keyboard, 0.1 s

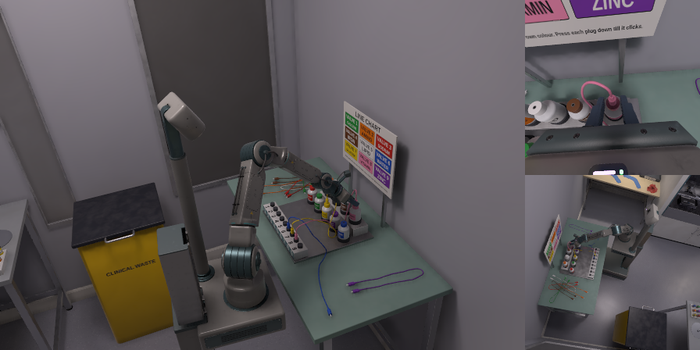R 311 1124 1534, 66 71 25, 35 0 -94, 28. Base. Camera 1295, -4 53 85, 100 9 0

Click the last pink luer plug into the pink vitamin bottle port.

-
